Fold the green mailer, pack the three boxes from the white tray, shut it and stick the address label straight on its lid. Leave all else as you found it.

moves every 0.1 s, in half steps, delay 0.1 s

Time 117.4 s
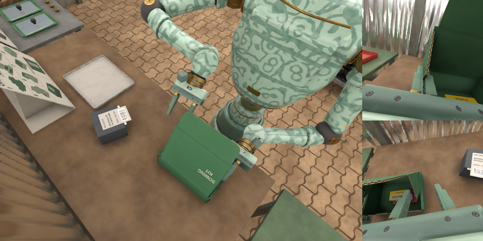C559 R504645345468575442413500549055e481599439 L547663297435500424424499565002e656661343

R453454488546440489500
R470454465548438498512
R478458456551436504500
R481458456549434505510
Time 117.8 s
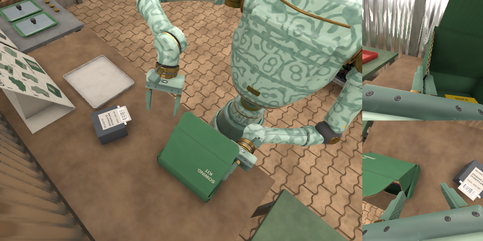C559 R495638343492591460401496511080e481589435 L547663297435500424424500565002e656661343

R491460455545432506500
R502464451539430506500
R530476440528426505500
R559486431517426504500
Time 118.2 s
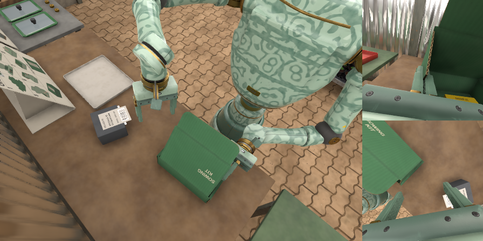C559 R493629333500600491408497461090e488581410 L547663297435500424424500565002e656661343

R579498429508442503500
R586504431504466502500
R590508433500484500500
R589510441
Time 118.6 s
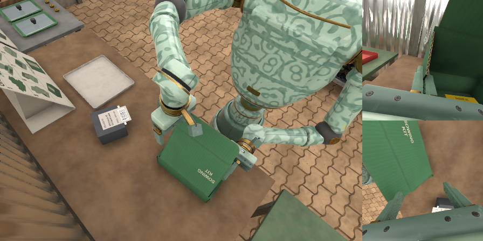C559 R508628318500600501432501426090e502580390 L547663297435500424424500565002e656661343

R576514466
R559520492
R535522510
R523522517
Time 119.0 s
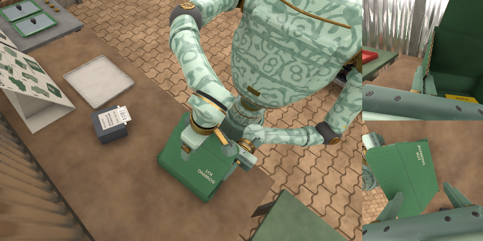C559 R525632311500600500434500425090e510582382 L547663297435500424424500565002e656661343

R517528517
R513534515
R509538511
R505540506
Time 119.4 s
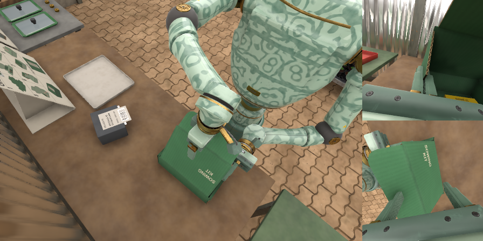C559 R528636314500600500434500425090e509584383 L547663297435499424424499565002e656661343

R501538502
R497534497
R493532495
R492530494498502501482
